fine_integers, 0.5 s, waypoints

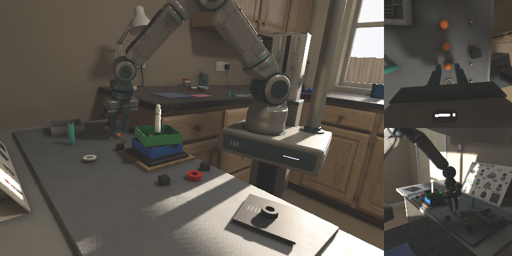R 407 -419 45, -6 -22 -97, -97 24 0, 33. Camera 965 258 295, -81 -53 -26, -56 83 7
40723,-41919,4457,18158,-23268,2056,3310

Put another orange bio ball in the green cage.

40732,-41942,3056,18154,-23272,2065,3310
